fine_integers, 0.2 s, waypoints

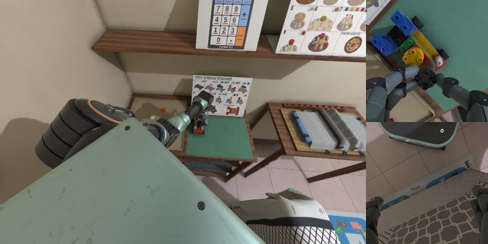R 102 -332 687, 0 0 -100, 97 26 0, 126, tips 0 -75 146, 12 74 147, -12 74 147. L 551 323 922, 0 4 -100, -6 -100 -4, 22, tips 0 20 144, 12 -20 146, -12 -19 146. Base. Head 44 56. Camera 102 48 1685, 40 39 -83, 69 -72 0
10249,-33170,68744,19130,24871,-28,12610,0,-7495,14555,1152,7366,14673,-1152,7366,14673,55103,32338,92198,-31021,856,-18,2164,0,1952,14408,1151,-1958,14612,-1151,-1885,14606,0,0,0,7657,9750

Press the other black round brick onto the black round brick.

10283,-33145,68748,19126,24865,-45,12610,0,-7487,14559,1151,7360,14675,-1152,7360,14675,55019,32310,91431,-31043,862,49,672,0,-475,13255,1152,153,13815,-1152,213,13807,7,11,-3,7635,9751
